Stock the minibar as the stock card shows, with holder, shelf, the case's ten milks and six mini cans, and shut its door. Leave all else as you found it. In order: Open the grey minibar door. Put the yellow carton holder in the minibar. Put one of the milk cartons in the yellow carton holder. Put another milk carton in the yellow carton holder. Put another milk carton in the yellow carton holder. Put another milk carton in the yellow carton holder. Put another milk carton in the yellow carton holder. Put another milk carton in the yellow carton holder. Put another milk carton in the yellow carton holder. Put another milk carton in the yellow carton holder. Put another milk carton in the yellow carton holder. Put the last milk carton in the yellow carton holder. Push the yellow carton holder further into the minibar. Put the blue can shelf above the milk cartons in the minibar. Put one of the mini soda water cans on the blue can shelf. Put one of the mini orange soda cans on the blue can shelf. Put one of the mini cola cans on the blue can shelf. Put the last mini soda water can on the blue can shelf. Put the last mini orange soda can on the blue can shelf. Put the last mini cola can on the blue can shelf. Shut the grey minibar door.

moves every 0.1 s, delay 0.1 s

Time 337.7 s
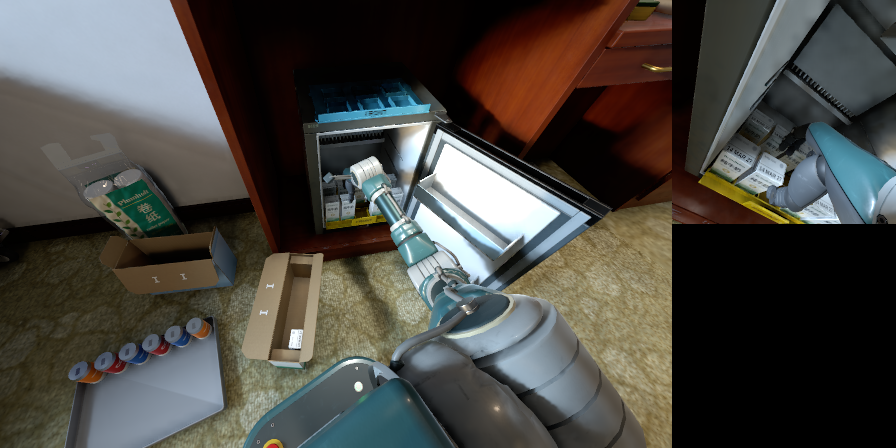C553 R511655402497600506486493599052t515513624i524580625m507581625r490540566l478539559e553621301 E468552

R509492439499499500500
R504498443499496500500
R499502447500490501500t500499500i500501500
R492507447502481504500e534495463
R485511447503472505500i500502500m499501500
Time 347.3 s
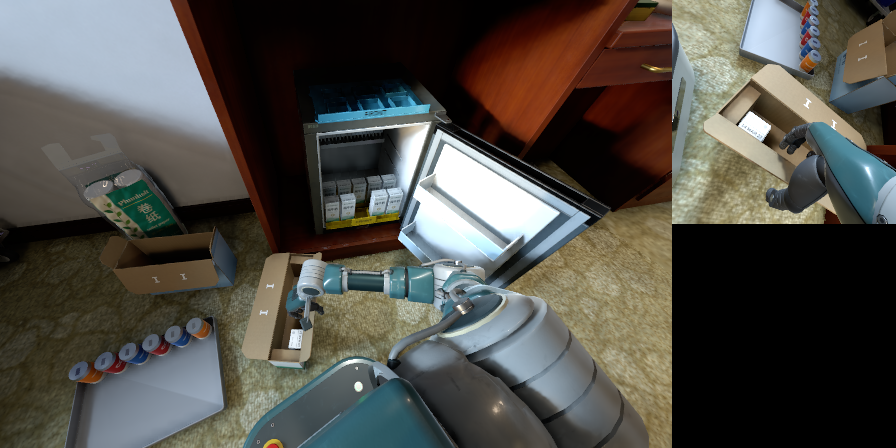C553 R477694310536593497407536508059t515510624i524584625m506584625r490540566l478539559e560621298 E468552

R497507500500500501500t501515499i500493500m500493499r500501498l501500498
R497502500t500504500i500496500m500496500r500501500l501500500
R497502499t500504500i500495500m500493500r500500501
R497501500t500502500i500495500
R497501500t500498500i500493500m500494500
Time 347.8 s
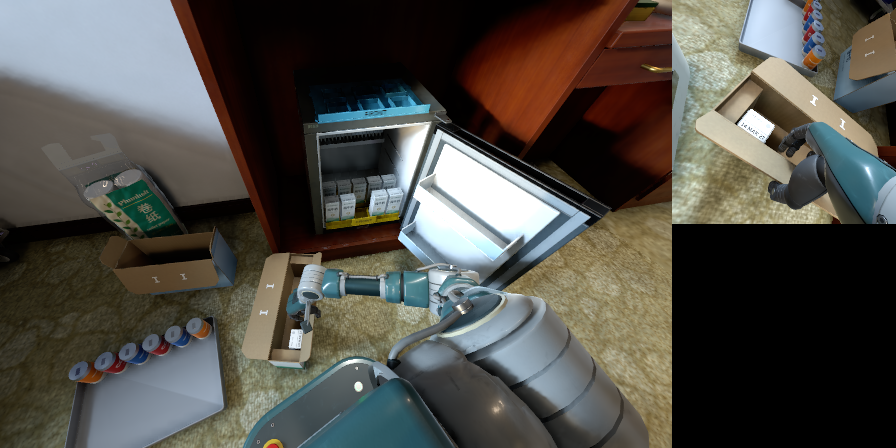C553 R476699310536593496407536508044t515518624i524578625m506578625r490540565l479539559e558622297 E468552

R496501500i500495500m500496500
R496501500501500501500i500496500m500496500
R498501500i500496500m500496500
Ri500496500m500496500
Rt501510499i500497499m500497499r500500499
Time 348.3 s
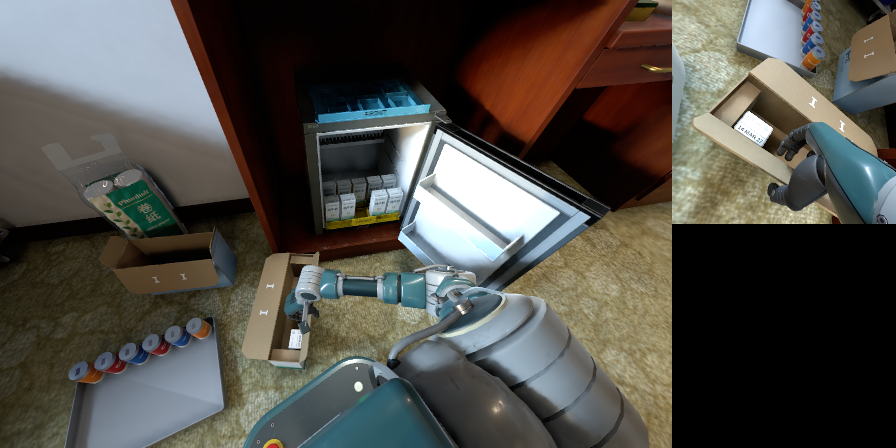C553 R474700311535594497407535508039t515516624i524570625m506571625r490540566l479539559e557623297 E468552

Rt502525495i499491498m500491497r500500497l500500498
Rt503537488i498485495m500485494
Rt503535487i498483495m500484494r500500497l500500497
Rt502519493m500488496r500500497
Rt500507499i499492499m500493499l501501498
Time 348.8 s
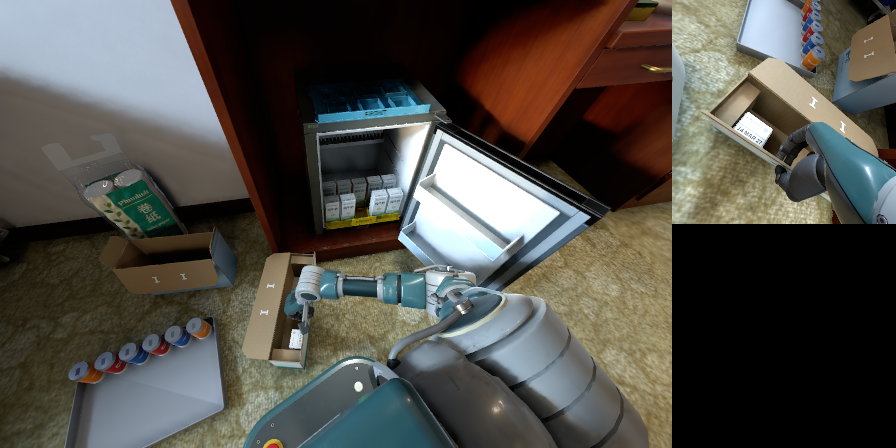C553 R474700310535594497407535508002t517542619i523559623m506560622r490540563l479540557e557623296 E468552

R501497500t499500501i500496500m499497500r500500497l501501498
R501487499t499493502i500501501m499501501r500500497l500501498
R500475499t499491502i501503500m500504501l500500498
R499469499t499495502i500499501m500500502r500501497l500500498
R498471497t499495502i500505501m500506502r500501499
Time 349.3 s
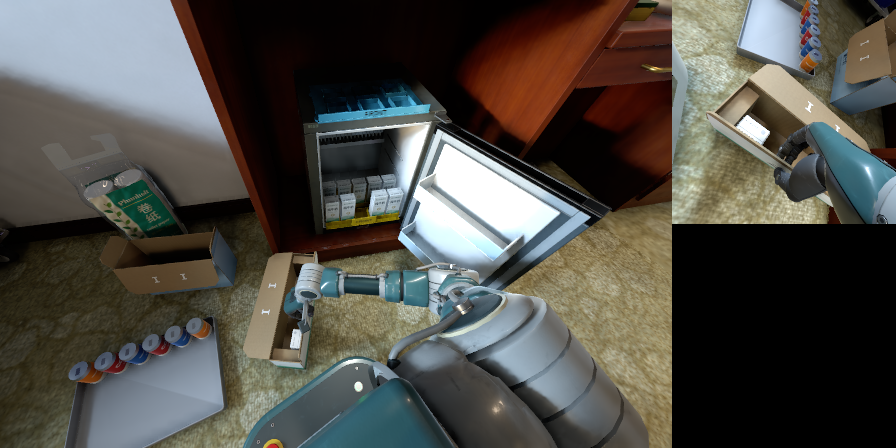C553 R474695310535594497407535508008t516536622i523559624m506559623r490540559l479541554e559622298 E468552

R493480488501500502500t500497501m500504501r500501501l500500501
R488490479502500504500t500499501i501502500m500501500r500500508l500498507
R485496473503499505500r500499505l500499504
R485497473503499505500m500498500r500500506l500499505
R487500476502499505500t500503500i500499500r500500502
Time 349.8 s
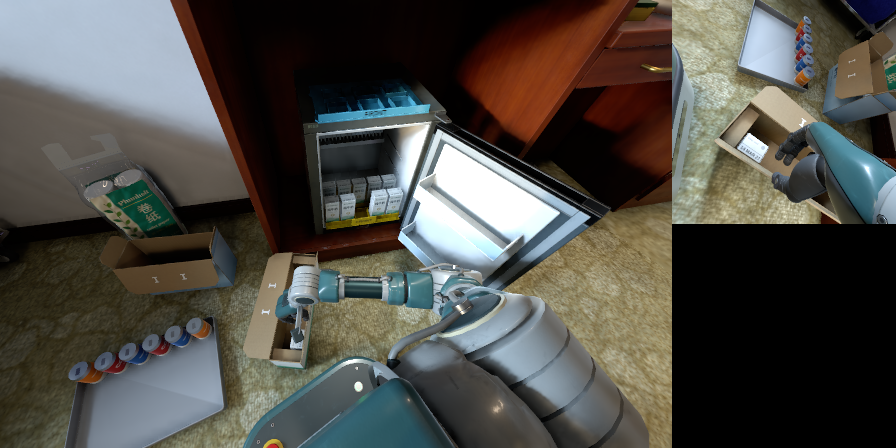C553 R470686303530595500405530509016t515531624i524562625m506562625r490540564l479539558e559622296 E468552

R490506481502500504500t501515495i498494498m500494497r500501500l501500500
R494515490t500502500i499500500m500499500r500500501l500500501
R498520496t501511496i499495498m500494498r500500499l500500499
R500514499t499493502i501502501m500502502r500500501l500500501
Rt500503499i500499500m500499500r500500499l501500500
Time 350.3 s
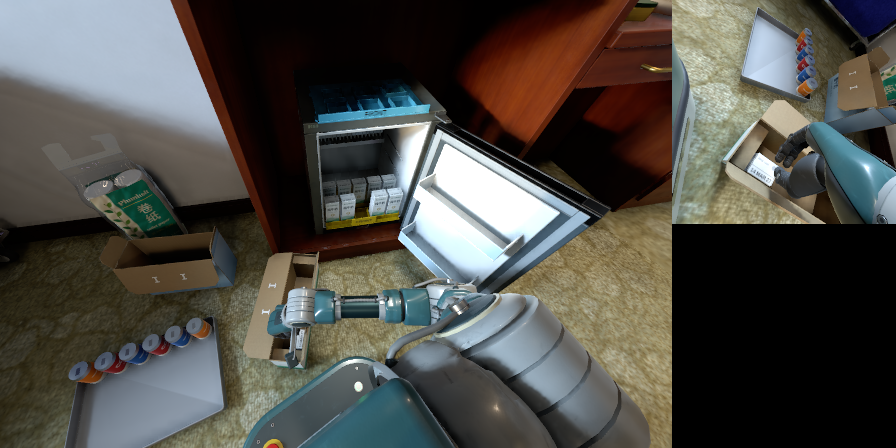C552 R465691295525597503404525509005t516539623i523559624m506559624r490540566l479539559e558627290 E468552

Rt501511496i499495499m500495498r500500497l500501498
Rt500498501i500502500m500500501r500500501l500500501
Rt499492503i501502502m500502502l500500501
Ri501503502
R500501500
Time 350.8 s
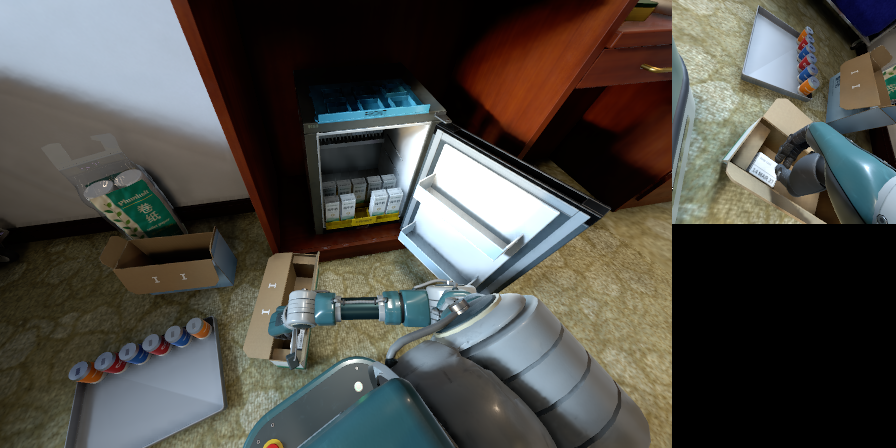C552 R465692295525597503403524509003t516540623i523559625m506557625r491540566l479539559e558627290 E468552

R502510498
R504518497500501499500
R503516497500501498500
R500509499500501497500
R499507500500500497500
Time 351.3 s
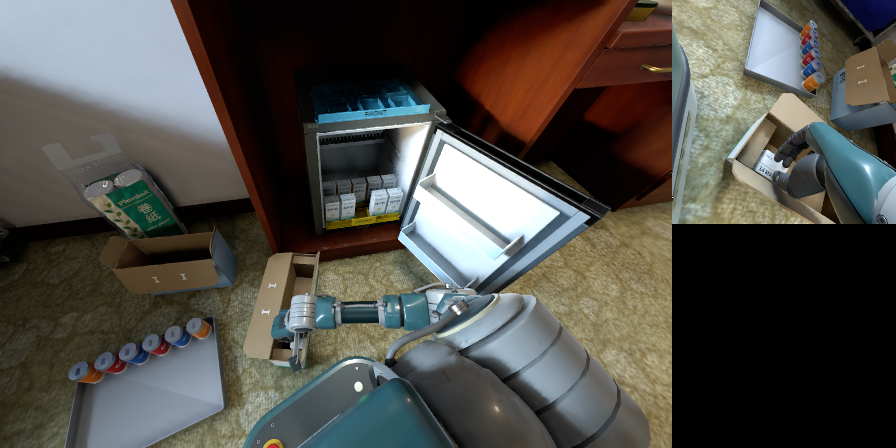C552 R466698294526596502404526510010t515534625i524559626m506559626r490540566l479539560e557628288 E468552

R499506500500500497500
R500504500
R500502500500500499500t500499500i500503500m500502500
R500501500500500501500t500498500i500505500m500503500
R498501500500500502500m500502500
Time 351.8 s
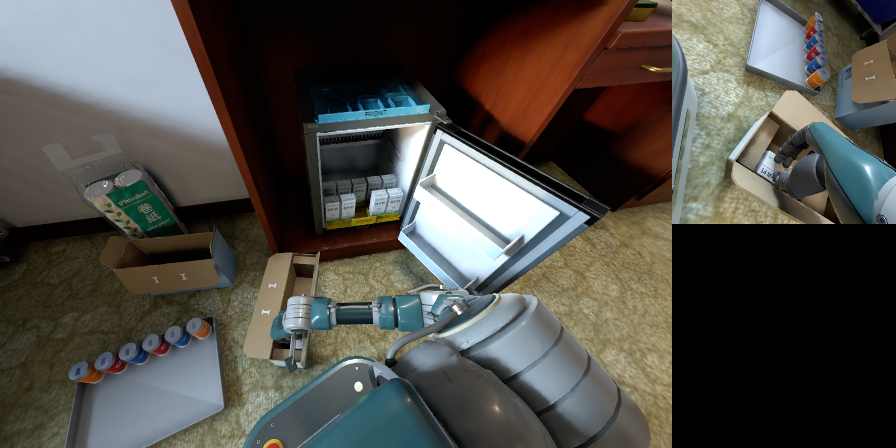C552 R466700294530595502405530510009t515534625i523558625m506559626r490540566l479539560e554629288 E468552

R497501500501500503500t500496500i501509501m500505500
R497500500501500503500t500498500m500503500
R498501500500500504500t500495500i501512501m501507500
R498501500500500505500t500498500m500503500
R499502500501500506500t501495500i501512501m500504500
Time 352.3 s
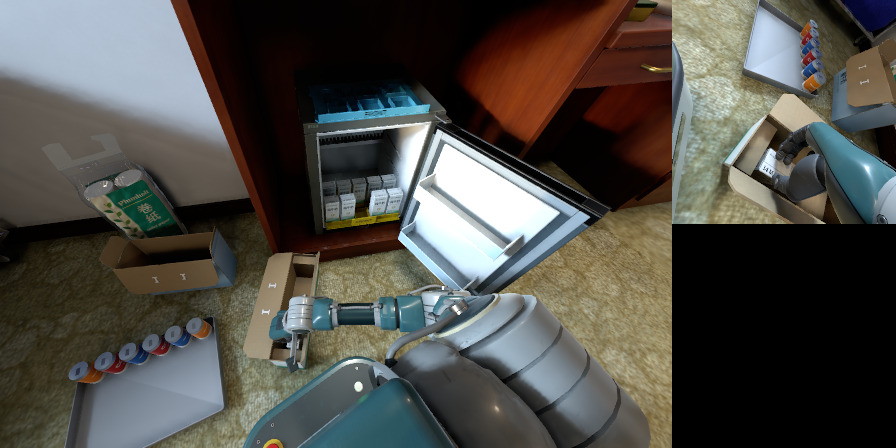C552 R464700294524597502403524510019t514530625i523563624m506565625r490540566l479539560e555629288 E468552

R499502500501500505500
R500502499501500503500
R501502499500500502500t500499500i500503501
R502503499501500507500i500501501
R503504499502500513500i500500501
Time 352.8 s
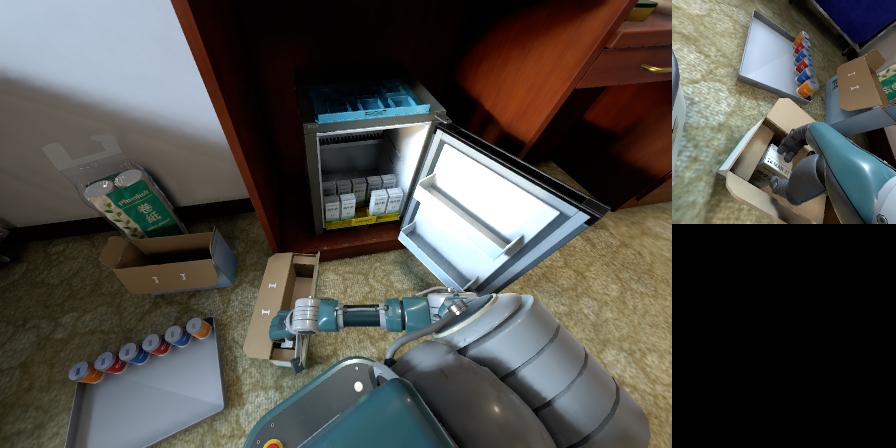C552 R463700294516599503402516510031t515525625i524574625m506569625r490540566l479539560e558628287 E468552

R504504499502500517500i500498501m500499500
R504504500501500518500t500499500i500499500m500501500
R504501499501500518500i500497500
R503498499502501516500t500497500i500499499m501504501
R501498500501501509500t500496500i500500499m500504500
